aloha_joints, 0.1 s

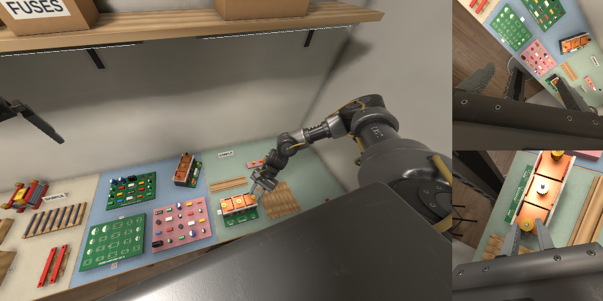R joints 74 50 -123 108 -35 8 -158, 330 -245 103, -26 49 -83, 88 47 0, 28. L joints 152 36 -129 120 -70 42 -166, 421 290 558, 0 0 -100, 50 -87 0, 110. Torso joints 925. Base. Head -20 52. Camera 121 -26 794, 58 -21 -79, -34 -94 0
[2.653, 0.634, -2.249, 2.093, -1.215, 0.739, -2.893, 1.00, 1.288, 0.877, -2.151, 1.891, -0.610, 0.136, -2.753, 0.26, 0.925, 0.000, 0.000, 0.000, -0.350, 0.908]

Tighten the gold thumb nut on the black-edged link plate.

[2.652, 0.634, -2.249, 2.092, -1.216, 0.739, -2.894, 1.00, 1.297, 0.868, -2.154, 1.895, -0.623, 0.128, -2.755, 0.32, 0.925, 0.000, 0.000, 0.000, -0.350, 0.908]
